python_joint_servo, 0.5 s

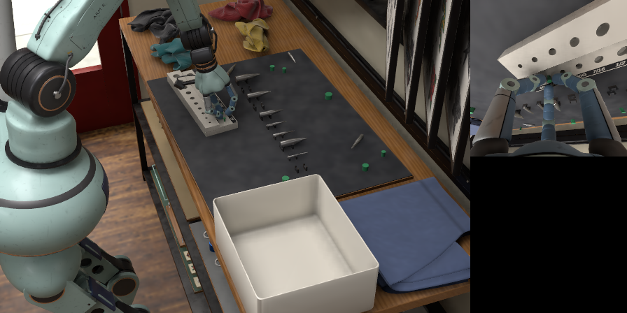R joints -27 41 111 -46 18 32, 441 198 50, 21 -7 -97, 77 63 12, 13, tips 0 -14 145, 13 8 146, -12 7 147. Torso joints 282. Base. Camera -39 -1324 1151, 25 74 -62, 94 -34 -3
arm.servo_j([-0.476, 0.714, 1.934, -0.804, 0.307, 0.557])
arm.gripper.move(0.013)
arm.move_thumb(0.000, -0.014, 0.145)
arm.move_index(0.013, 0.008, 0.146)
arm.move_middle(-0.012, 0.007, 0.147)
torso.move(0.282)
base.move(0.000, 0.000, 0.000)

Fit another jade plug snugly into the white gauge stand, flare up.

arm.servo_j([-0.479, 0.661, 1.947, -0.721, 0.338, 0.473])
arm.gripper.move(0.016)
arm.move_thumb(0.000, -0.016, 0.146)
arm.move_index(0.014, 0.008, 0.147)
arm.move_middle(-0.014, 0.008, 0.147)
